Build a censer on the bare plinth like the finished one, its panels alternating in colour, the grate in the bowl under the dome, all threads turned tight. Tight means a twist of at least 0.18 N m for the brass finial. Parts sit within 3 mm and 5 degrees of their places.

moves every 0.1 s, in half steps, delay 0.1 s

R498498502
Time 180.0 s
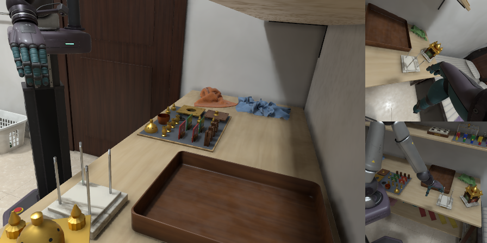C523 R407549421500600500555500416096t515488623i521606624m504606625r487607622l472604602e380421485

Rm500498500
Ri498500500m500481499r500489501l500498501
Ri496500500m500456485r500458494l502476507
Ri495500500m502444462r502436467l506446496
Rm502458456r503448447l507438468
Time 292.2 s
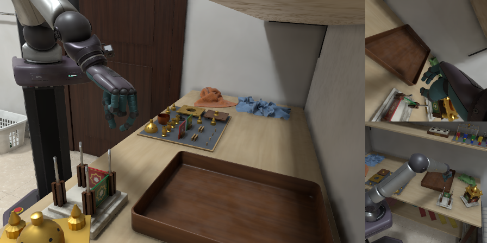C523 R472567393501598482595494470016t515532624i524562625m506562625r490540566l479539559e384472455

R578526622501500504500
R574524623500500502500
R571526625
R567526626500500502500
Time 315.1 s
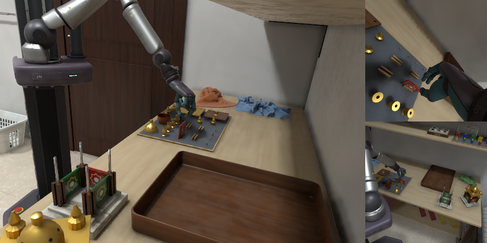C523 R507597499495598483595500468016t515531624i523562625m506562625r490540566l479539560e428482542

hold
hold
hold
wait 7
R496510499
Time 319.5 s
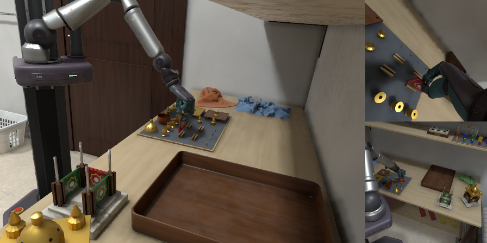C523 R507600499494598483595501468000t515539624i523554625m506554625r490541557l478541551e429484541

R475444455500506498500
R461442423500512500500
R446444395500516500500
R442446381500516500500
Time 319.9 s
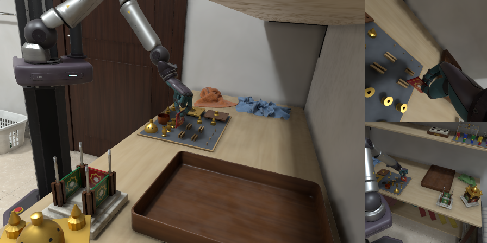C523 R502591489493598484593500464000t515539624i523554625m506554625r490542556l478542551e425476535

R438448376500516500500
R438450376500516500500
R438450376500518500500
R436450376498518500500
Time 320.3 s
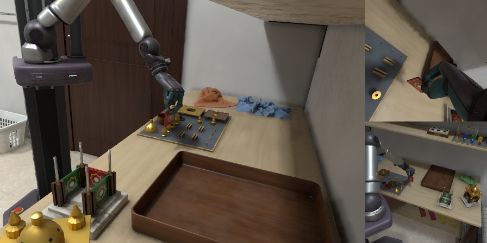C523 R493584471492598484590500456000t515539624i523554625m506554625r490542556l478542551e422469526

R436452376498518500500
R435452374498518500500e471474440
R437452374500518500500e473478439
R437454374500520500500
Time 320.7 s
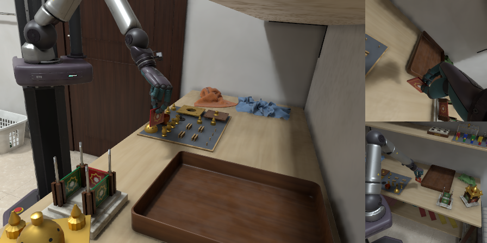C523 R483576450490598485585500447000t515539624i523554625m506554625r490542556l478542551e417464514

R443458383498528500500
R446462391498538500500
R449464400498546500500
R451466402498550498500
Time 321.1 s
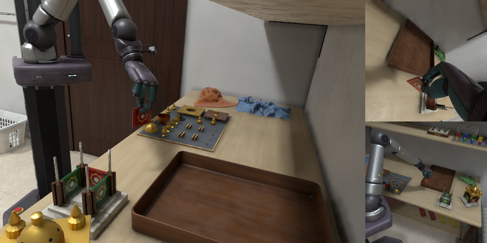C523 R474569430488598486575500434000t515539624i523554625m506554625r490542556l478542551e415462508

R452468404498552498500
R452468404498552498500
R452470404498552500500
R452470404498550500500
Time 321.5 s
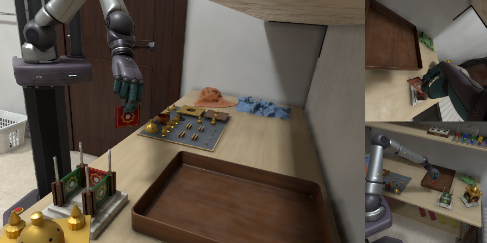C523 R466564415485598490552499415000t515539624i523554625m506554625r490542556l478542551e421468510

R452472404498550500500
R452472404498550500500
R452472404498552500500
R452474406498552500500
